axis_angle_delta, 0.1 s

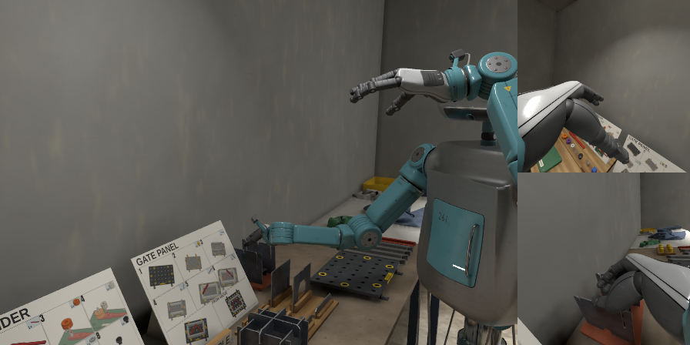R 566 -500 170, 59 -55 -58, -60 -79 14, 17, tips 15 31 124, 21 63 125, 4 63 125. L 460 150 671, 47 -73 -49, -88 -36 -30, 96, tips 15 12 123, 21 -106 124, 4 -106 125. Camera 915 992 686, -25 -95 -17, -97 25 1

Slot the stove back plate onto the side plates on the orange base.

right position: -0.9 1.5 0.6; rotation: 0.23 0.25 0.94 9.4; gripper: 1.6; thumb: 0.0 0.0 0.0; index: 0.0 -0.1 0.0; middle: 0.0 0.0 0.0
left position: 0.0 0.0 0.0; rotation: 0.14 -0.18 0.97 0.1
